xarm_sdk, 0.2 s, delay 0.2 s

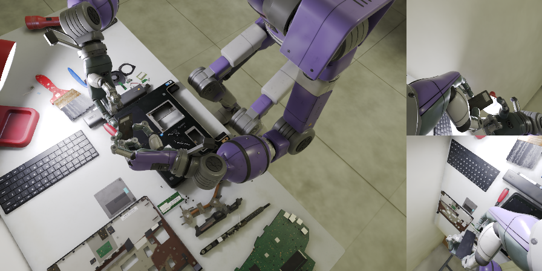R 547 -33 203, 8 100 3, 25 1 -97, 48, tips 15 4 124, 15 89 124, 6 44 75, -10 40 66. L 552 11 194, 1 -100 5, -97 -2 -26, 16, tips 17 -25 106, 17 -68 108, 7 -45 63, -10 -43 56. Base. Camera 655 340 788, -35 -30 -89, -76 65 8
right.set_servo_cartesian([546.8, -33.3, 203.0, -88.3, -14.6, -5.1])
right.set_gripper_position(424)
right.move_thumb(15.2, 3.6, 123.9)
right.move_index(15.4, 89.2, 124.3)
right.move_middle(5.8, 43.9, 74.6)
right.move_ring(-10.0, 40.1, 66.1)
left.set_servo_cartesian([552.3, 11.4, 193.7, -78.9, -74.8, 169.6])
left.set_gripper_position(145)
left.move_thumb(17.2, -25.0, 106.5)
left.move_index(17.0, -67.9, 108.2)
left.move_middle(6.6, -44.9, 63.0)
left.move_ring(-9.8, -42.8, 55.8)
base.move(0.0, 0.0, 0.0)

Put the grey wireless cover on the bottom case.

right.set_servo_cartesian([546.4, -27.7, 203.1, -88.3, -14.6, -5.6])
right.set_gripper_position(419)
right.move_thumb(15.1, 4.2, 123.2)
right.move_middle(5.8, 43.9, 74.5)
right.move_ring(-10.1, 40.2, 66.8)
left.set_servo_cartesian([549.8, 6.5, 204.3, -58.6, -72.1, 147.3])
left.set_gripper_position(12)
left.move_thumb(17.2, -32.5, 103.5)
left.move_index(18.5, -58.7, 104.5)
left.move_middle(6.6, -44.9, 62.9)
left.move_ring(-9.8, -42.8, 55.7)
base.move(0.0, 0.2, 0.0)
